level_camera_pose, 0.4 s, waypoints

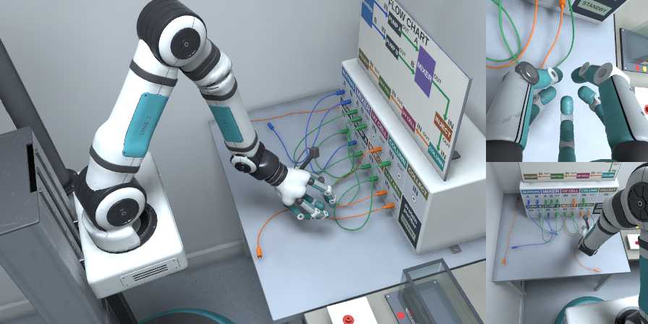R 96 1065 847, 71 69 -13, -40 25 -88, 29, tips 0 -22 147, 21 -7 146, 14 18 147, -14 18 147, -22 -7 147. Camera 1170, -7 72 69, 99 10 0
R524766462571569487460525412029t500500500i500500500m500500500r500500500l500500500

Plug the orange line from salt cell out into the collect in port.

R507766459556579475435523428029
